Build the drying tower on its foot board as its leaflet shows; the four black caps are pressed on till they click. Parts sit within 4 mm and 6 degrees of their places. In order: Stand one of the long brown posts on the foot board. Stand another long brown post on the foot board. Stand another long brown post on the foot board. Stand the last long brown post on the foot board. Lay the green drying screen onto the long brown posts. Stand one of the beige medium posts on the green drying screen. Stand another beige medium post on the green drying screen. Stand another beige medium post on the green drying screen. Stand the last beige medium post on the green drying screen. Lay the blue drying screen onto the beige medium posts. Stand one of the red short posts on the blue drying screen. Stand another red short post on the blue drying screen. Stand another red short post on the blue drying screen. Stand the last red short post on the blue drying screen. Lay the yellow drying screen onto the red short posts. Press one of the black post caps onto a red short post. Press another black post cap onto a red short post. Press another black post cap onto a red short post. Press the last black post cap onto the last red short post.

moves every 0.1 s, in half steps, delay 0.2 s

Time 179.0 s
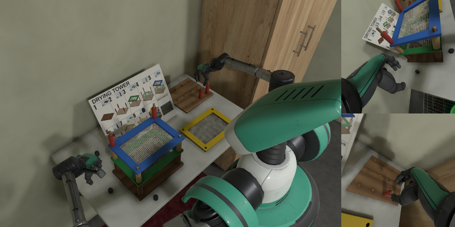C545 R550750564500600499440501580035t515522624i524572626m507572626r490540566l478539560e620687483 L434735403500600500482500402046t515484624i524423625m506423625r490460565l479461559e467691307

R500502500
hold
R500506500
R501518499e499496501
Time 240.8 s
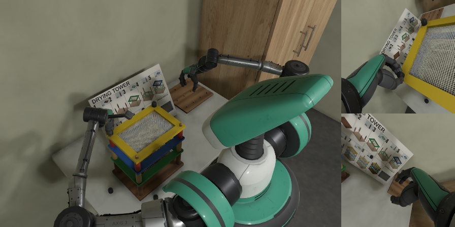C545 R528718515504600497429505570046t515516625i524577625m506577625r490541566l478539560e628674481 L448709436500600500511500401012t516467624i523439625m506440625r490457556l478458551e447683330

Lt502481493i498511496m499509496
L501502499t501493498i499504499m500503499
Lt500501500i500499500m500499500
Lt500501500i500499500
L500500500t500501500i500498500m500498500
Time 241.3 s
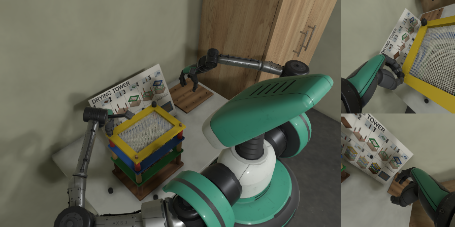C545 R528718515504600497429505570046t515516625i524577625m506577625r490541566l478539560e628674481 L448709436500600500511500401013t515467624i523439625m506440625r490457556l478458551e447683330

L500496500t501502500i500498500m500497500
L500482500t501506500i500494500m500493500r500501501l500501501
L501466496501502501500t500509500i500490500m500489500r500502504l500502504
L510458480502512504500i500493500m500492500r500501503l500501503
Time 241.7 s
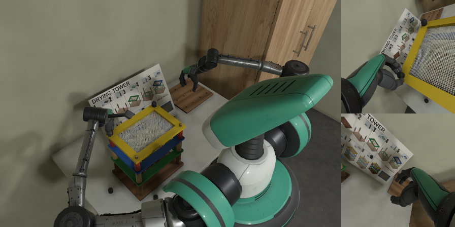C545 R528718515504600497429505570046t515516625i524577625m506577625r490541566l478539560e628674481 L448708436500600500511500401020t516470624i524436625m506436625r490457556l478458551e447682330

L518460459503522506500m500497500r500501506l501501505
L523478445505530507500r500501505l501501504
L524496441505534507500r500501505l501501504
L525508439503536508500r500500502
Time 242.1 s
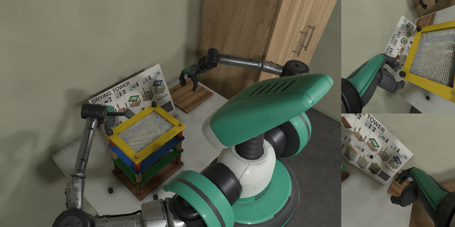C545 R528718515503600497429505570046t515516625i524577625m506577625r490541566l478539560e628674481 L450699431497600502501502400036t515478624i524428625m506428625r490459562l478460556e447680327

L527508441503536508500r500500502
L528510439503536508500r500500501
L528510439503536508500
L525510439503538508500
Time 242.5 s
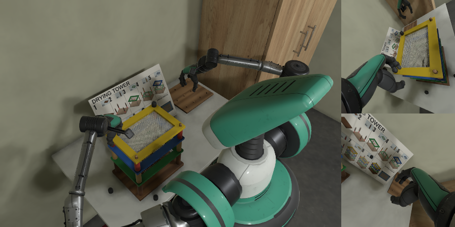C545 R528718515503600497429505570046t515516625i524577625m506577625r490541566l478539560e628674481 L455700421492599506478504402036t515479624i524428625m506428625r490460565l479461559e450680315

L525510439502538507500
L525510439503536506500
L527510438505536507500
L527510438503536508500
